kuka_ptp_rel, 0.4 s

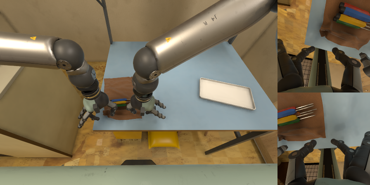R joints 117 10 -117 126 -57 5 -65, 378 -13 62, 7 3 -100, -4 -100 -4, 40, tips 0 -30 145, 23 103 129, 0 28 146, -23 98 133. L joints 106 42 -110 132 -71 9 -74, 361 149 61, -12 -8 -99, 29 -96 5, 48, tips 0 33 144, 23 -103 129, 0 -32 146, -23 -102 129. Torso joints 679. Base. Camera 127 1 574, 57 -1 -82, -1 -100 0

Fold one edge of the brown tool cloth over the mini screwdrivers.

R: PTP_REL {A1 0.45, A2 -0.04, A3 -0.24, A4 1.70, A5 0.93, A6 -0.97, A7 -7.05}
L: PTP_REL {A1 1.88, A2 -2.09, A3 -2.19, A4 1.59, A5 1.03, A6 -0.54, A7 -4.99}
L: GRIP(47.8)
SET_torso({t1 -1.0})
